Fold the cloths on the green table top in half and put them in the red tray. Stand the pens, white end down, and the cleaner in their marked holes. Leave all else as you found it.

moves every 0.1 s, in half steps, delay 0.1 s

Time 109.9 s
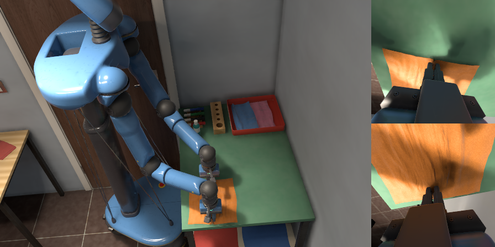C543 R494851463500600499600500500008e427800506 L494851513501600499600499500006e445774574

hold
L498504502500500500495
hold
hold
hold
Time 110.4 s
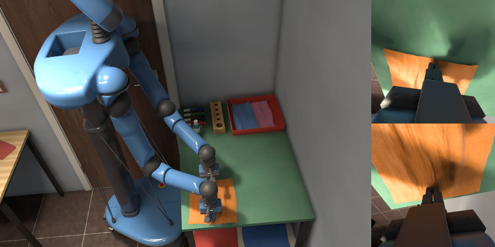C543 R494851463500600499600500500008e427800506 L494851513501600499600499500002e445774574

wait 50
L500500502
L498494502
L500488502
L500484502
R500502500 L500482502
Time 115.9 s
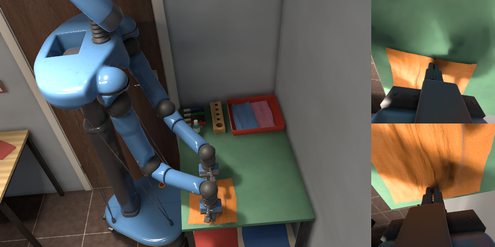C543 R494851463500600499600500500008e427800506 L494849513501600499600499500002e445775574

L498482502
L498486502
L500490502
hold
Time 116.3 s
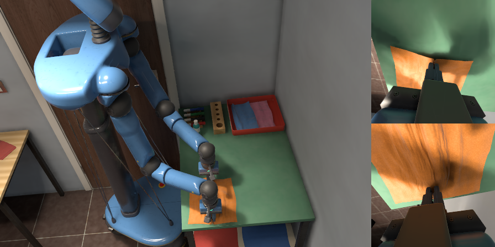C543 R494851463500600499600500500008e426800506 L494846513501600499600499500002e444776575

hold
L500498502
hold
L500500502
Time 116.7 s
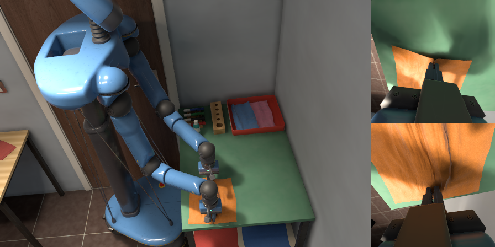C543 R494851463500600499600500500008e426800506 L494846513501600499600499500002e444776575

hold
R500500500
R500494500500500498500 L500496502
R502486500 L500492502
R502478500500500498495 L502488500502500498500
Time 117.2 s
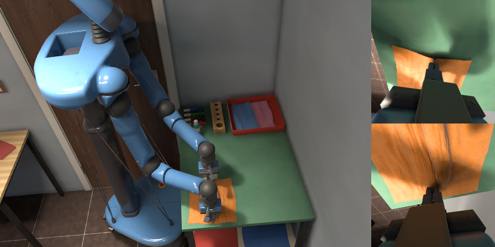C543 R494850463501600500600499500006e426800506 L494845513501600499600499500002e444776575

R502470500500500496500 L502484498
R502464500 L502480498500500496500
R502462502500500496500 L502478500500500494500
R502462502502500496500 L502478500500500494500
